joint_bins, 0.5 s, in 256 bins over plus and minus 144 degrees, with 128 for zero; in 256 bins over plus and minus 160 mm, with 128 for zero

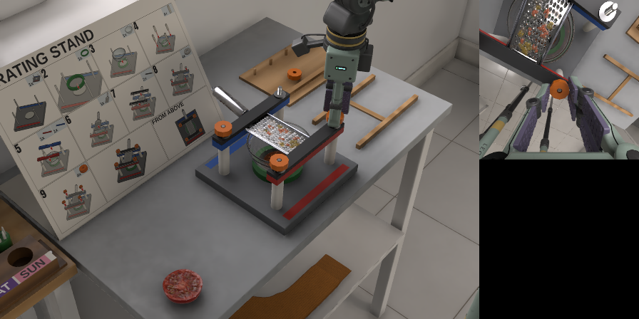R joints 44 112 -64 131 -57 93 46, 491 155 147, 0 0 -100, 74 -68 0, 29. Torso joints 584. Base. Camera -204 772 882, 63 -38 -68, -51 -86 0

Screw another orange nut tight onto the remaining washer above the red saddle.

128 127 128 128 128 129 151 0 127 128 128 128
